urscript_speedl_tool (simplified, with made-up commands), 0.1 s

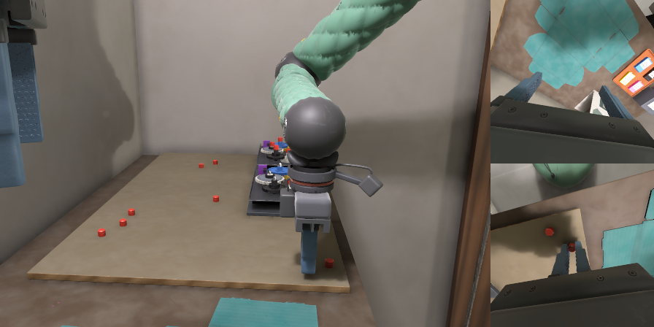R 96 318 596, 0 100 0, -8 0 -100, 13. L -150 60 275, 0 100 0, 34 0 -94, 110. Base. Camera 1153, 0 26 97, 100 0 0

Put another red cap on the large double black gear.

right: speedl(in_tool([-0.032, -0.144, -0.123, 0.00, 0.00, 0.00]), a=5)
right: rq_move(255)
left: speedl(in_tool([-0.004, 0.002, 0.003, 0.00, 0.00, 0.00]), a=5)
left: rq_move(0)
set_base([0.000, 0.000, 0.00])
